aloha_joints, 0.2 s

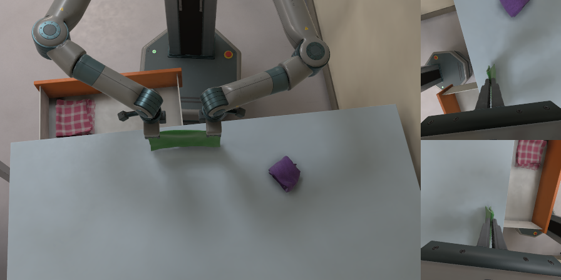R joints 91 23 -100 88 -87 81 -30, 645 -90 951, -3 0 -100, -100 -8 3, 6. L joints 81 26 -84 92 84 -93 -20, 630 104 950, -4 0 -100, 100 8 -4, 5. Torso joints 746. Base. Camera 1205 68 2430, -34 2 -94, -3 100 3
[1.412, 0.450, -1.462, 1.607, 1.458, -1.629, -0.347, 0.04, 1.597, 0.404, -1.744, 1.542, -1.518, 1.419, -0.523, 0.05, 0.746, 0.000, 0.000, 0.000]

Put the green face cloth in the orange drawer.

[1.413, 0.300, -1.469, 1.619, 1.463, -1.637, -0.159, 0.00, 1.611, 0.600, -1.755, 1.692, -1.519, 1.433, -0.588, 0.06, 0.746, 0.000, 0.000, 0.000]
